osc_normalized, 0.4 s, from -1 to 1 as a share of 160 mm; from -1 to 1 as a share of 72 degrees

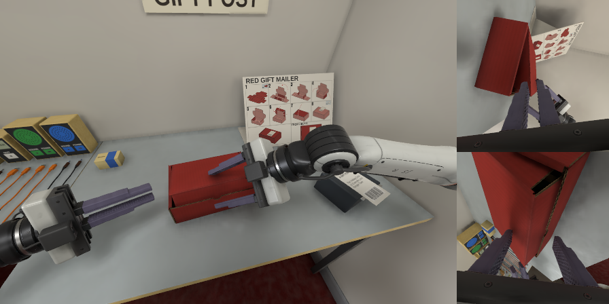R 396 -21 109, 31 68 -66, -86 -10 -51, 73. L 392 146 127, 46 -87 -17, 37 2 93, 15. Base. Head -9 40. Camera 154 -13 432, 76 -11 -64, -15 -99 0

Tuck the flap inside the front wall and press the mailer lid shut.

[-0.052, -0.006, -0.136, 0.002, 0.003, 0.001, -0.20, 0.000, 0.000, 0.000, 0.000, 0.000, 0.000, 0.77, 0.000, 0.000, 0.000, 0.000, 0.000]
